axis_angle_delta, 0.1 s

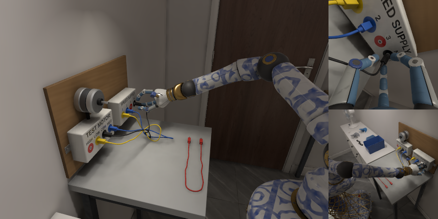R 795 -133 114, 86 31 -41, 49 -75 45, 29, tips 0 -20 149, 24 14 146, -16 10 148. Camera 206 516 505, 52 -74 -43, -81 -58 2

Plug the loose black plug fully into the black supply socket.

position: -0.4 -0.2 -0.1; rotation: 0.40 -0.91 0.10 10.0; gripper: 3.0; thumb: 0.0 0.0 -0.2; index: 0.2 0.1 0.0; middle: -0.2 0.0 -0.1
